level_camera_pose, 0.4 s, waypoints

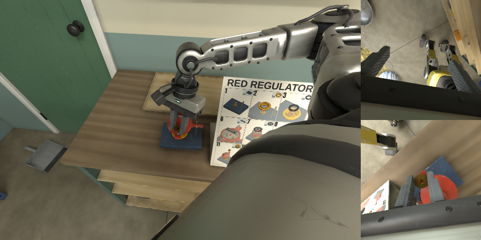R -8 399 295, -14 97 -22, -83 0 55, 24. L -375 94 -65, 0 100 0, 76 0 65, 110. Base. Head -41 51. Camera 1342, 0 77 63, 100 0 0
R498600324486597478417500555024 L406524234500600500576500565110 B500500500 E500500

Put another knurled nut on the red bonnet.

R498601324485597478417500555000
